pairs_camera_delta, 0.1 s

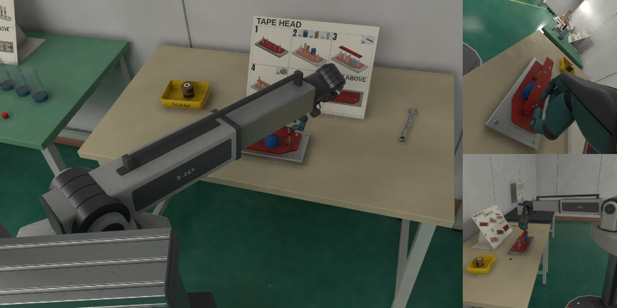R 181 -79 1415, 10 69 72, -92 -21 33, 5, tips 18 31 104, 18 65 105, 7 36 85, -9 31 77, -18 32 69. Base. Camera 1058, -10 -70 -71

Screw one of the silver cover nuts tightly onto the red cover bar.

position x=-1 y=+2 z=+4 rotation rx=-2.0 ry=-15.9 rz=-18.3 grip=+1 thumb thumb_x=+0 thumb_y=+0 thumb_z=+0 index index_x=+0 index_y=-1 index_z=+0 middle middle_x=+0 middle_y=+1 middle_z=+1 ring ring_x=+0 ring_y=+0 ring_z=+0 little little_x=+0 little_y=+0 little_z=+1
